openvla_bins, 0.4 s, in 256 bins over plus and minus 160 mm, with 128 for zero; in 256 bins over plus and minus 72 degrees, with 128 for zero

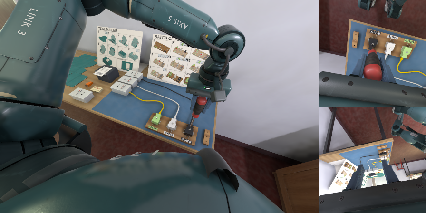R 497 25 294, -61 30 74, -39 70 -60, 44. L 140 5 385, 0 67 74, -93 -28 25, 32. Base. Head 23 49. Camera 482, 0 -66 -75

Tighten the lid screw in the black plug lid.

128 128 128 128 128 128 103 129 129 129 127 72 64 1 128 128 128 128 128
